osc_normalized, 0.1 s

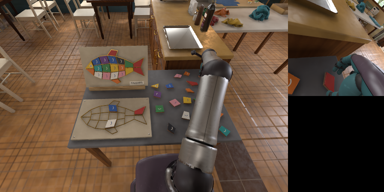R 741 -326 53, 1 1 -100, 72 -69 0, 48, tips 15 15 124, 24 78 125, 6 79 126, -10 40 66, -22 39 60. Base. Head -3 52. Camera 19 148 704, 62 -3 -79, -5 -100 0

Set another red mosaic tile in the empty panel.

[0.002, -0.005, -0.004, -0.001, -0.001, -0.006, 0.00, 0.000, 0.000, 0.000, 0.000, 0.000, 0.000, 0.000, 0.000, 0.000, 0.000, 0.000, 0.000, 0.000, 0.000, 0.000, 0.000, 0.000, 0.000, 0.000, 0.000]
